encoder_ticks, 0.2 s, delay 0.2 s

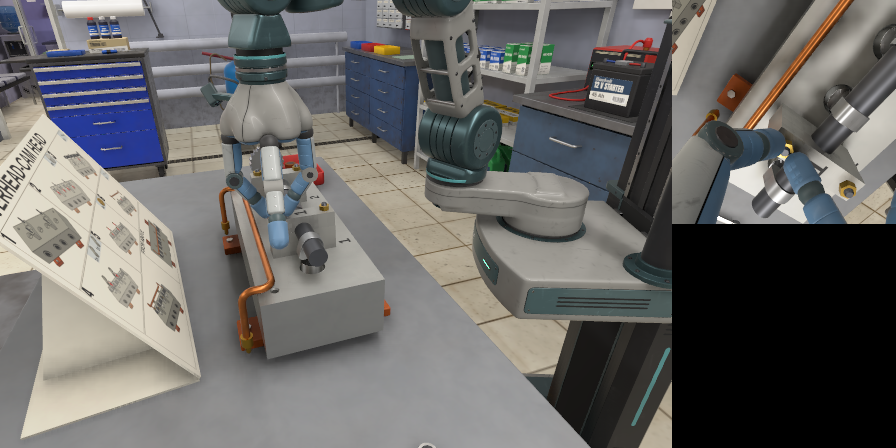R joints 10 -53 15 82 -1 82 -151, 512 238 178, 0 0 -100, -97 -25 0, 7, tips 0 -12 158, 124 0 138, 0 13 158, -124 0 138. Torso joints 546. Base. Camera 386 738 413, 8 -88 -47, -100 -8 -3
2163,1448,2222,2985,2040,2982,328,7,0,-12,158,124,0,138,0,13,158,-124,0,138,546,0,0,2048

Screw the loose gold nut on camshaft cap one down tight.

2148,1465,2214,2999,2050,2975,503,0,0,-5,155,119,0,142,0,3,153,-121,0,140,546,0,0,2048
